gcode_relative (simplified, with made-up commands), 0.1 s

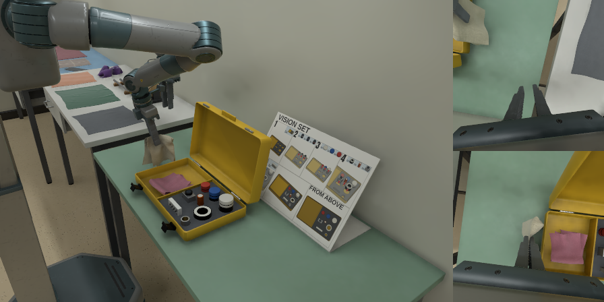R 423 -85 117, 20 0 -98, -5 -100 -1, 3. L 587 127 167, 0 0 -100, -31 95 0, 24. Base. Camera -88 -1262 743, 52 72 -47, 81 -58 1

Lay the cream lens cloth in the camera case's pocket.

T1 G91 G1 X-2.1 Y-8.6 Z-2.5 A0.8 B-0.2 C0.3 S0.0
